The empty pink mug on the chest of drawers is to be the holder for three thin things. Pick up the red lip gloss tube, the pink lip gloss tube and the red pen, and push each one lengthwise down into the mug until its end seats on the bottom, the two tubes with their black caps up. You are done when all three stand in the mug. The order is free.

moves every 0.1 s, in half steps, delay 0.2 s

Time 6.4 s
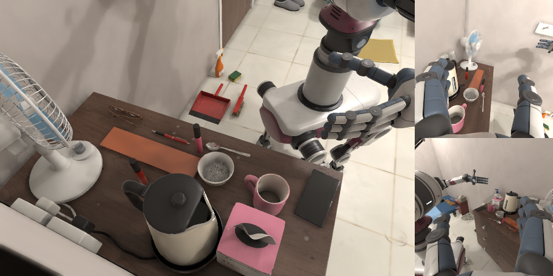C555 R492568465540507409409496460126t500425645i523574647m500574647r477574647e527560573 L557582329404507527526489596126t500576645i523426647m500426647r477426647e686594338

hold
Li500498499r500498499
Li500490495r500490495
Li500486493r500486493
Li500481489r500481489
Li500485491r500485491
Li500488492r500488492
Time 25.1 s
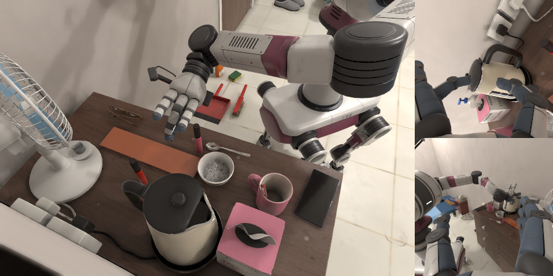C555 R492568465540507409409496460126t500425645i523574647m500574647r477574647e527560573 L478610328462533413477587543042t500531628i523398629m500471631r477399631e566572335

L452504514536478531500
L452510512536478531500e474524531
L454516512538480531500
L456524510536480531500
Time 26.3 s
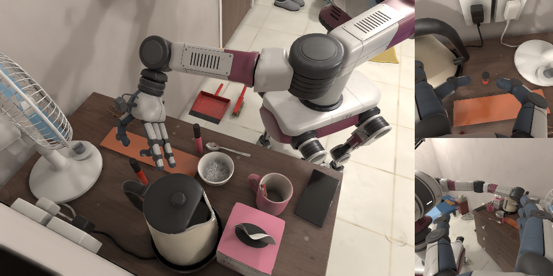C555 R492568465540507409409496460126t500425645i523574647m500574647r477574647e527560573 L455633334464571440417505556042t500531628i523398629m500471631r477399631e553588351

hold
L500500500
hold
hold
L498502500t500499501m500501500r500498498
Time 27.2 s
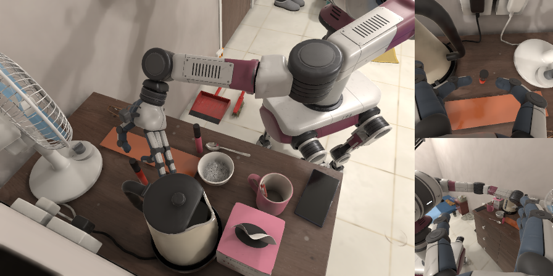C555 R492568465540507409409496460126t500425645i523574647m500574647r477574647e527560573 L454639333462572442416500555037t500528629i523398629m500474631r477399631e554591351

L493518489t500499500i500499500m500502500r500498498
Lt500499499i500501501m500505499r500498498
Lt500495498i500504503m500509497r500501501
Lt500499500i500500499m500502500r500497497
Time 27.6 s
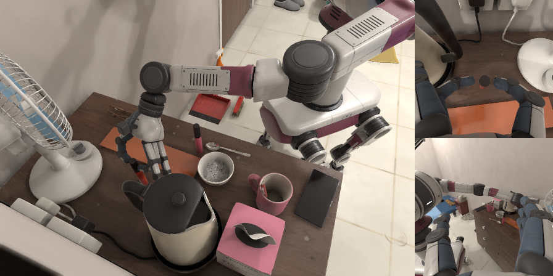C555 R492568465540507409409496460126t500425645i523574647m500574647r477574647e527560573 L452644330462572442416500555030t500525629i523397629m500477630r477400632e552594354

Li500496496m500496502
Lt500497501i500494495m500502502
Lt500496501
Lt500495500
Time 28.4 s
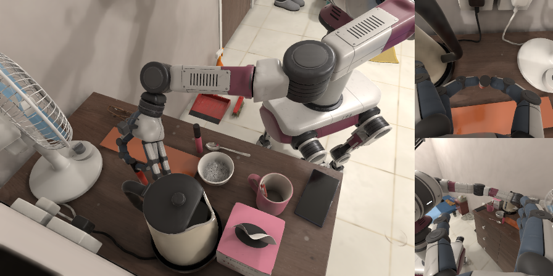C555 R492568465540507409409496460126t500425645i523574647m500574647r477574647e527560573 L452644330462572442416500555016t500519629i523398629m500485631r477401632e552594354

Lt500499498i500502501m500504497r500498498
Lt500497497i500505505m500507495r500502501
Lt500496497i500506505r500505504
L500490500t500494498i500506505m500507497r500505504
L500474500t500495498i500506505r500504503
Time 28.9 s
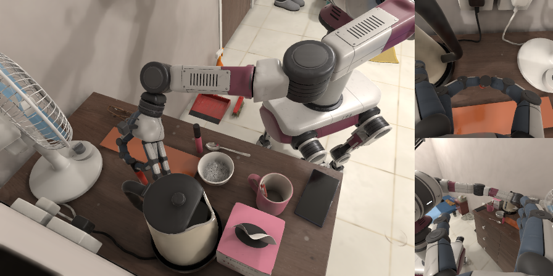C555 R492569465540507409409496460126t500425645i523574647m500574647r477574647e527560573 L452644330462572442416500555013t500518629i523400631m500487630r477403634e552594354

L502450500i500507505e503484492
L504428501i500507505m500508497r500502502
L508412499
L510402497i500504503
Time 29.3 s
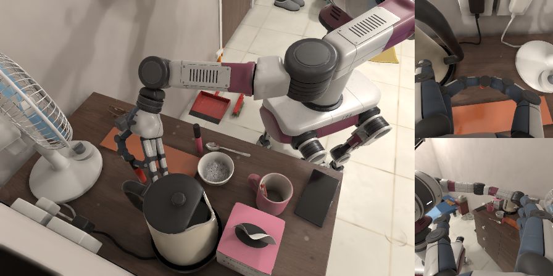C555 R492568465540507409409496460126t500425645i523574647m500574647r477574647e527560573 L452639330462572442416500555012t500518628i523407637m500487630r477409639e553592353

L514396498
L523394497i500501500m500508496
L533398496500502500500i500499499r500499499
L543404496
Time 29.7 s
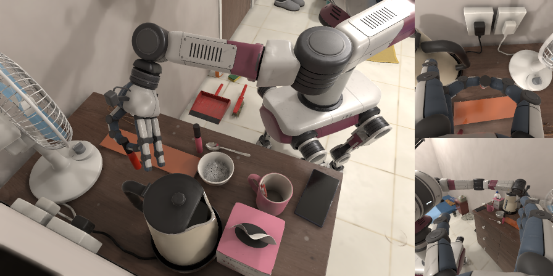C555 R492569465540507409409496460126t500425645i523574647m500574647r477574647e527560573 L454618330462572442416500555012t500518628i523412641m500488630r477412641e554582349

L555412495e536468458
L569422495e545476451
L586442493500500498500e556484443
L598464491500502498500e567494438
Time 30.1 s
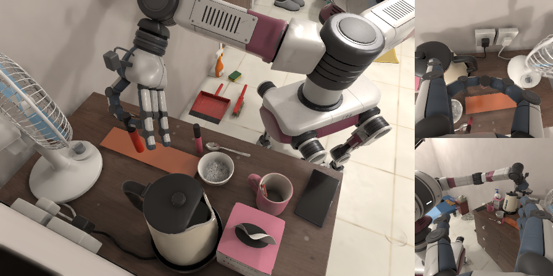C555 R492568465540507409409496460126t500425645i523574647m500574647r477574647e527560573 L463598329461572442417500556012t500518628i523416643m500488630r477415642e560573341

L604480490
L606492490
L607500486500500498500
L605502484500502498500e589494449
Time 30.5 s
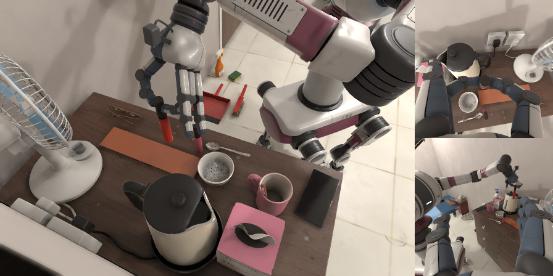C555 R492568465540507409409496460126t500425645i523574647m500574647r477574647e527560573 L483589328460572443418500557012t500518628i523416643m500488630r477415643e574571329

L606502478e597492454
L606502474502502498500
L603502469502504498500
L600504461
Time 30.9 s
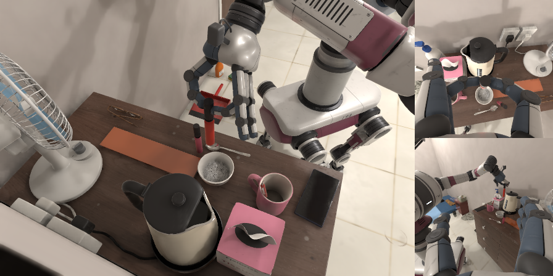C555 R492568465540507409409496460126t500425645i523574647m500574647r477574647e527560573 L505588324459571443418500558012t500518628i523416643m500488630r477415643e593571318

L597510456500504498500
L595520454500504498500
L580540458502504498500
L559562467502504498500
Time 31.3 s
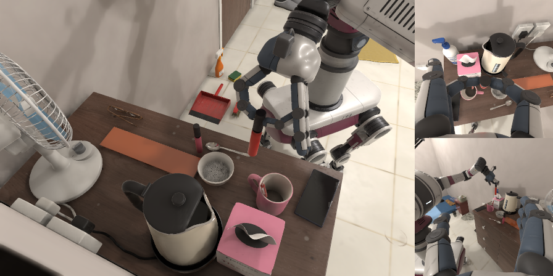C555 R492569465540507409409496460126t500425645i523574647m500574647r477574647e527560572 L526589317458571444420500560012t500518628i523416643m500488630r477415643e616572312

L537568481500504498500
L519556490
L506536497
L502516498
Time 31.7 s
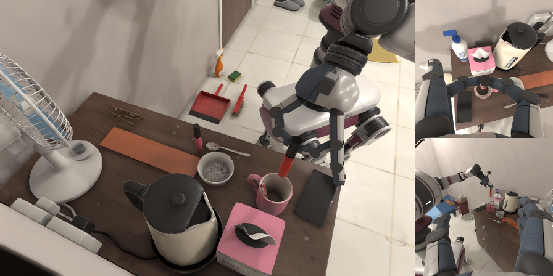C555 R492569465540507409409496460126t500425645i523574647m500574647r477574647e527560573 L540600310457572446422500563012t500518628i523416643m500488630r477415643e636576312

L500504500
hold
hold
L500520500498502500500t500492496i500494496m500514491r500494496
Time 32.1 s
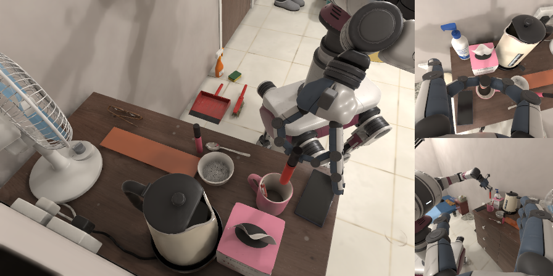C555 R492568465540507409409496460126t500425645i523574647m500574647r477574647e527560573 L541605310457572446422501563012t500518628i523416643m500488630r477415643e639577312

L502542498494502497500t500487493m500521485
L502566498t500486492m500522484r500495497
L500582500t500485492i500496498m500523484r500497498
L500592500
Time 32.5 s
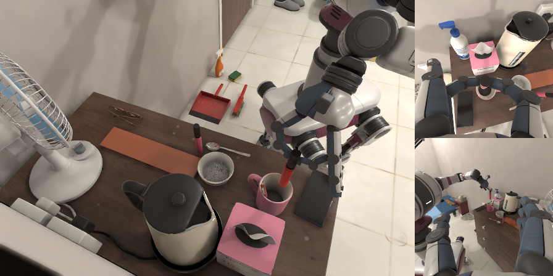C555 R492568465540507409409496460126t500425645i523574647m500574647r477574647e527560573 L541609310457571445423502564011t500517628i523414642m500488630r477414642e639578312

L502592500
L502586500r500501500
L500578500i500501501r500502501
L500560500i500502501r500503502
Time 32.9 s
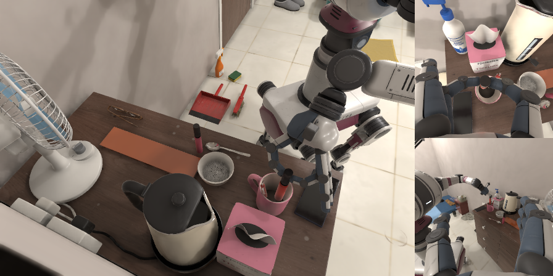C555 R492568465540507409409496460126t500425645i523574647m500574647r477574647e527560573 L541627309457571444423503564011t500517629i523411640m500488630r477411640e639581312

L500540502r500505502
L500524502r500503502
L500518500i500502501r500502501e500512500
L500516500i500503502m500524483r500503501
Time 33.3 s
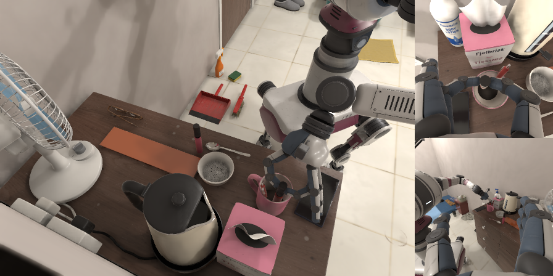C555 R492568465540507409409496460126t500425645i523574647m500574647r477574647e527560573 L541641310457571444423503564011t500517629i523413641m500488630r477415642e638583312

L502514500i500503502r500501500
Lr500502501
L500512498i500500499r500503501
L500512498
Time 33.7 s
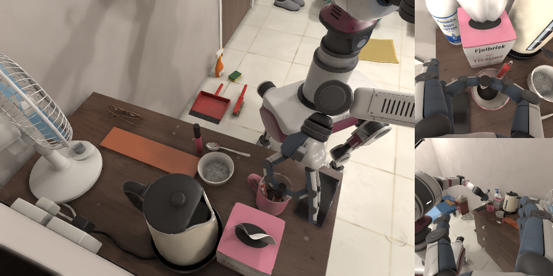C555 R492568466540507409409496460126t500425645i523574647m500574647r477574647e527560573 L541643310457571444423503564011t500517628i523415643m500488630r477418644e637585312

Li500501500r500503501
Li500505502
L500508498t500492497i500502501m500513493
L500504498t500499500i500499499m500501500r500499500
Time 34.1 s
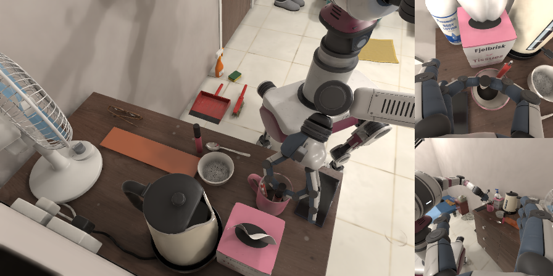C555 R492569466540507409409496460126t500425645i523574647m500574647r477574647e527560573 L541643310457571444423503564011t500517628i523416642m500488630r477422645e637585312

L500502498t500502500i500497499m500499500
Lt500503500m500498500
Lt500504500m500497500
Lt500505501i500495497m500494500r500494497
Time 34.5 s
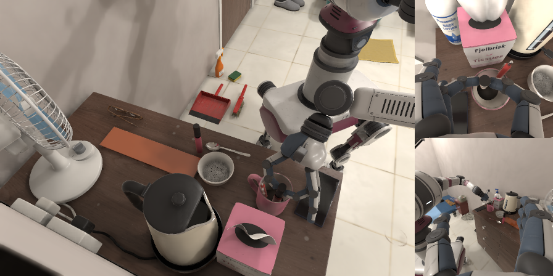C555 R492569465540507409409496460126t500425645i523574647m500574647r477574647e527560573 L541643310457571445423503564013t500517628i523417643m500486630r477421645e637585312

Lt500504500i500488492r500487492
Lt500501500i500487492r500486492
Li500488491r500487491
L500496500t500502500i500492494m500497500r500489492
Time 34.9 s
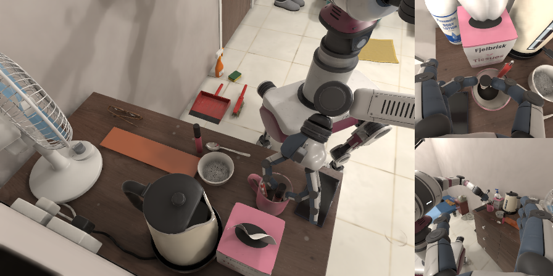C555 R492568465540507409409496460126t500425645i523574647m500574647r477574647e527560573 L541643310457571445423503564023t500522629i523411640m500481630r477415642e637585312

L500474500t500509501i500495495m500491500r500496496
L497446504500502500500i500497497r500493494
L483428520502508498500r500496496
L465426540503514496500t500503500
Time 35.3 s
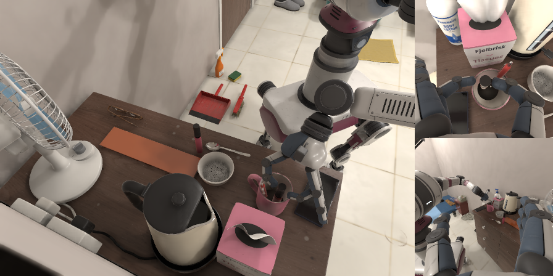C555 R492568465540507409409496460126t500425645i523574647m500574647r477574647e527560573 L541641310457571444423503564030t500524628i523399631m500477630r477402634e638584312

L444446559503518496500r500498498
L430472575504518499500r500498498
L425490583504516499500
L423496583504514499500e398512507
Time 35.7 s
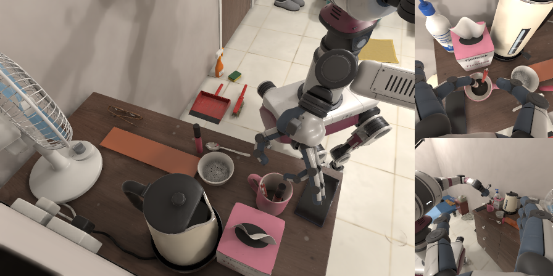C555 R492568465540507409409496460126t500425645i523574647m500574647r477574647e527560573 L534627317453573449429503570042t500531629i523398629m500471630r477399630e632582311

L423498583504514499500e397514513
L425500583504516499500e403510519
L423500583502516498500e404506526
L425502583504516499500e407506530
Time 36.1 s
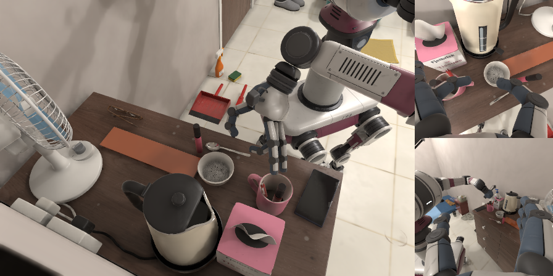C555 R492568465540507409409496460126t500425645i523574647m500574647r477574647e527560573 L518626335449575457437502578042t500531629i523398629m500471630r477398629e611584313

L429520579504516499500e417514531
L434540570504518499500e433520532
L456550547502514498500e461524523
L481550524502510500500
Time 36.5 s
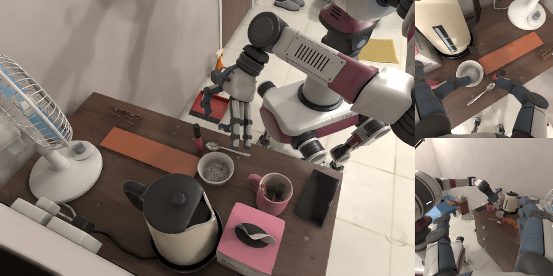C555 R492569465540507409409496460126t500425645i523574647m500574647r477574647e527560573 L502627352446577465446501584042t500531629i523398629m500471630r477397629e591586319

L495536507
L498516502
L500502500500502500500
hold
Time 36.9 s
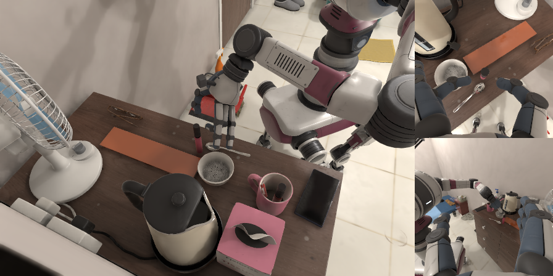C555 R492568465540507409409496460126t500425645i523574647m500574647r477574647e527560573 L495636359444578470453500588042t500531629i523398629m500471630r477397629e586590322

hold
L494512497t500494500m500505500
L489520494
L485526492m500505500
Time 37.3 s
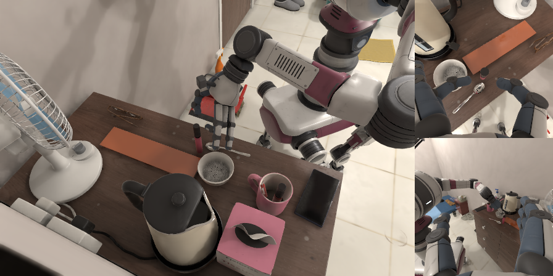C555 R492568465540507409409496460126t500425645i523574647m500574647r477574647e527560573 L495637359444578471454500589042t500531629i523398629m500471630r477397629e586590322

L485524492t500499499m500502499r500501501
L487522492t500496498i500503503m500507497r500503503
L489520494t500502500i500499500m500501500r500500501
L493512495t500498499i500503502m500506498r500503502
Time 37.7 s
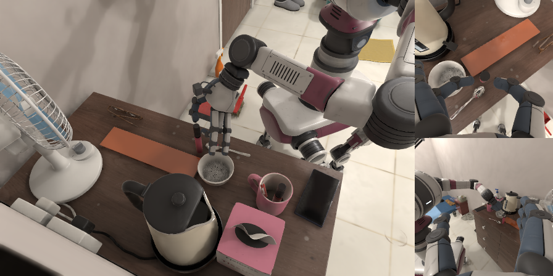C555 R492568465540507409409496460126t500425645i523574647m500574647r477574647e527560573 L492642357444578470454500589032t500526629i523398629m500476630r477398629e585592323

Lt500500501i500499499m500498502r500499499
L500500500r500498498
Lr500497498
Lr500496496
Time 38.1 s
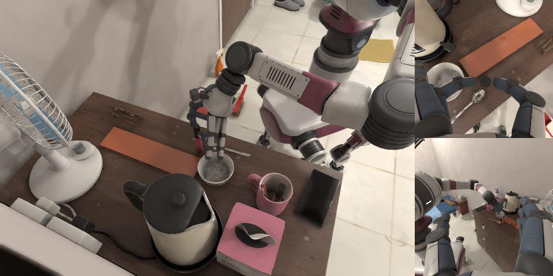C555 R492568465540507409409496460126t500425645i523574647m500574647r477574647e527560573 L491644356444578471454500589026t500525628i523400631m500481629r477402633e584593323

Lm500499500r500497497
Lt500495500m500504500r500498498
Lt500494500m500505500
Lm500505500
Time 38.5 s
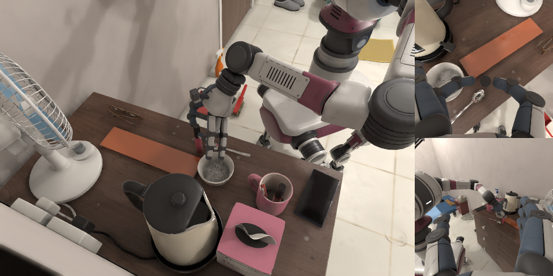C555 R492568465540507409409496460126t500425645i523574647m500574647r477574647e527560573 L491644357444578471454500589029t500525629i523398629m500478631r477398630e584593323

Lm500505500
Lt500498500m500505500
Lt500497500m500505500
Lt500496500m500505500
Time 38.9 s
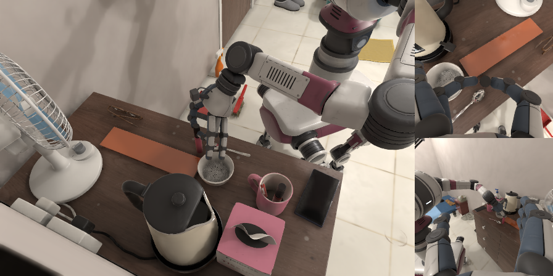C555 R492568465540507409409496460126t500425645i523574647m500574647r477574647e527560573 L491644357444578471454500589019t500520629i523398629m500483631r477398629e584593323

Lt500500499m500501499
Lt500499498i500502502m500504497r500502502
Lt500497497i500506505m500507495r500506505
L500498500t500496497m500508496
L500484500t500495498i500506505r500506505
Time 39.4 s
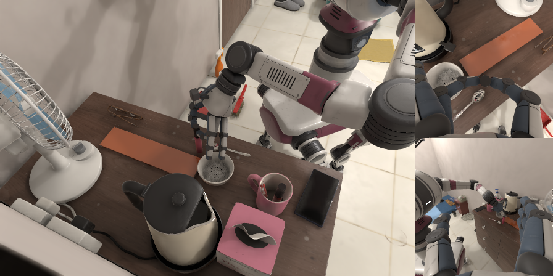C555 R492568465540507409409496460126t500425645i523574647m500574647r477574647e527560573 L491644357444578471454500589014t500518629i523398630m500486630r477398629e584593323

L502466498502498500500i500506505r500506505
L509444493502494500500i500507505m500507497r500507505
L518428484500490500500i500507505r500507505e509472491
L536424470500488500500i500505504r500506504e524472483
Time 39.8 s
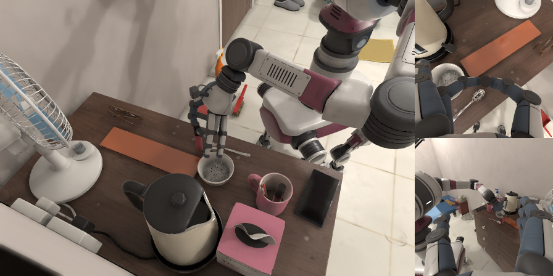C555 R492568465540507409409496460126t500425645i523574647m500574647r477574647e527560573 L491641356444578471453500588013t500518628i523405636m500488630r477405635e585591323

L554430459500486498500i500505503r500506504e542470475
L565440450500486498500i500502501e556472473
L572448445500486500500i500499499
L576454443498486500500
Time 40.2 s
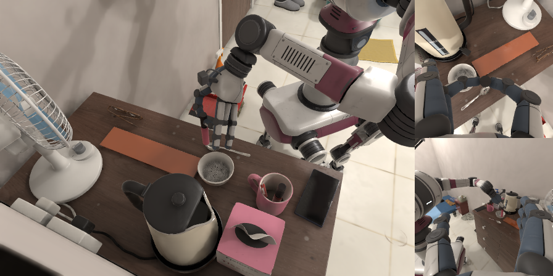C555 R492569465540507409409496460126t500425645i523574647m500574647r477574647e527560573 L498626351447578466446499584012t500518628i523412641m500487630r477413641e590585319

L576458443498486498500
L576458443500486498500
L576458441500486498500
L576458441500484500500
